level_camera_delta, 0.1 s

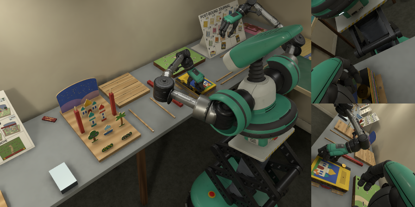R 412 733 1370, -22 97 -12, -86 -25 -44, 36, tips 15 22 125, 23 73 125, 6 72 125, -10 40 66, -21 39 59. L 223 959 1135, 0 100 0, -81 0 58, 20, tips 17 -22 107, 17 -71 108, 6 -44 74, -10 -40 66, -22 -39 59. Base. Camera 992, 0 68 73, 100 0 0

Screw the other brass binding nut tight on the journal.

R500500499500500500501t500500500i500500500m500500500r500500500l500500500 L499500500500445500501t500500500i500500500m500500500r500500500l500499500
